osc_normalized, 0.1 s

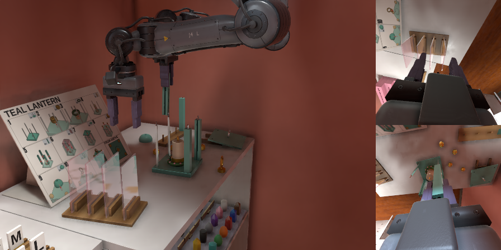R 313 -33 289, -1 0 -100, 25 -97 0, 23. L 201 290 245, 0 0 -100, -96 -28 0, 56. Base. Camera -463 950 522, 55 -78 -30, -82 -57 0

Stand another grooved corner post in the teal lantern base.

[-0.008, -0.005, -0.017, 0.002, -0.001, 0.016, 0.76, 0.000, 0.000, 0.000, 0.000, 0.000, 0.000, -0.19, 0.000, 0.000, 0.000]
